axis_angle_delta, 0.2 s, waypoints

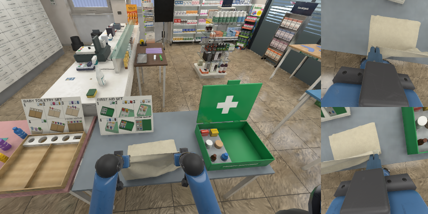R 420 -135 1005, 54 0 -84, 0 -100 0, 2. L 420 156 1009, 48 0 -87, 0 -100 0, 2. Base. Camera 113 -7 1649, 73 -6 -68, -8 -100 0

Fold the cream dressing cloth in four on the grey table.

right position: -1.6 -0.1 -2.8; rotation: 0.08 0.98 -0.16 3.0; gripper: 0.0
left position: -1.6 -0.1 -2.6; rotation: 0.08 0.99 0.14 3.5; gripper: 0.2
base: 0.0 0.0 0.0
